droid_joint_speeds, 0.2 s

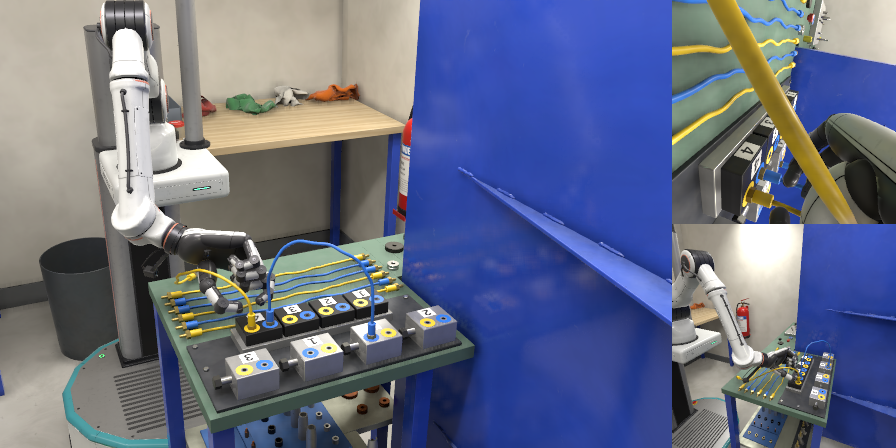R joints 13 45 107 -58 -68 -24, 749 50 99, 87 14 -46, -16 99 0, 14, tips 24 42 154, 25 92 156, 9 63 100, -14 58 90, -31 56 82. Torso joints 590. Base. Camera 1834 -303 787, -82 40 -41, 43 90 2

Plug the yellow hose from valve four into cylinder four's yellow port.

[0.08, -0.20, 0.50, 0.14, -0.13, -0.29, 0.91, 0.000, 0.000, 0.000, 0.000, 0.000, 0.000, 0.000, 0.001, 0.007, 0.000, 0.001, 0.008, 0.003, 0.000, 0.006, 0.000, 0.000, 0.000, 0.00]
